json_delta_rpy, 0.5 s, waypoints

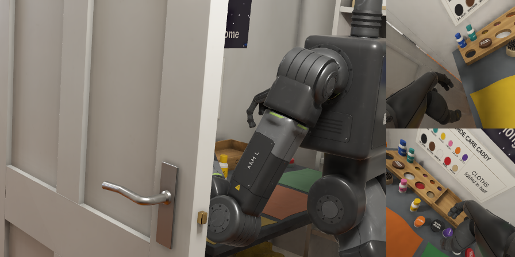R 406 -332 175, 0 1 -100, 100 3 0, 57, tips 15 11 124, 24 82 126, 7 83 125, -10 40 66, -21 39 59. L 417 220 102, 0 0 -100, -100 -7 0, 57, tips 15 -11 124, 24 -83 125, 6 -83 126, -10 -40 66, -21 -39 60. Base. Camera -520 1343 537, 57 -80 -20, -80 -59 8

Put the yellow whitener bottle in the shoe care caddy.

{"right": {"position": {"x": 53.6, "y": 122.1, "z": -32.8}, "rotation": {"roll": -0.5, "pitch": -0.2, "yaw": 2.5}, "grip": 0.57, "thumb": {"thumb_x": 0.0, "thumb_y": 1.7, "thumb_z": 0.1}, "index": {"index_x": 0.0, "index_y": -0.3, "index_z": 0.0}, "middle": {"middle_x": -0.3, "middle_y": -1.4, "middle_z": -0.4}, "ring": {"ring_x": 0.0, "ring_y": 0.6, "ring_z": 0.4}, "little": {"little_x": 0.2, "little_y": -0.2, "little_z": 0.3}}, "left": {"position": {"x": 0.8, "y": 0.7, "z": -0.5}, "thumb": {"thumb_x": 0.2, "thumb_y": 0.0, "thumb_z": 0.0}, "index": {"index_x": 0.0, "index_y": -0.2, "index_z": 0.0}, "middle": {"middle_x": -0.2, "middle_y": -0.4, "middle_z": 0.5}, "ring": {"ring_x": 0.0, "ring_y": 0.0, "ring_z": 0.1}, "little": {"little_x": -0.1, "little_y": -0.1, "little_z": -0.3}}}
